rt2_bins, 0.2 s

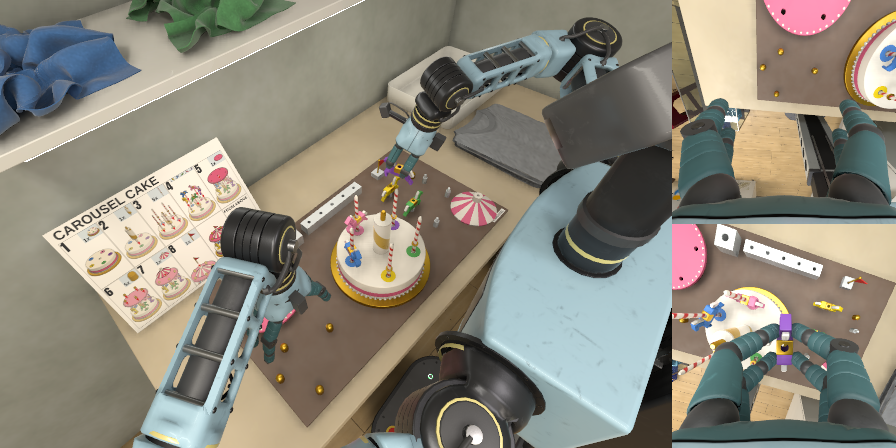R 409 -187 1113, 30 7 -95, 22 -98 0, 7, tips 18 -10 130, 19 13 131, -19 15 131, -19 -14 131. L 342 223 1117, 0 0 -100, 0 -100 0, 112, tips 19 66 131, 19 -66 131, -19 -66 131, -19 66 131. Base. Camera 108 334 1664, 43 -44 -79, -76 -65 -6

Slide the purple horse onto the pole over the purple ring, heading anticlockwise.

0 128 128 122 127 129 128 255 128 128 128 128 128 128 128 128 128 128 128 128 128 128 128 128 128 128 0 128 128 128 128 128 128 128 128 128 128 128 128 128 128 128
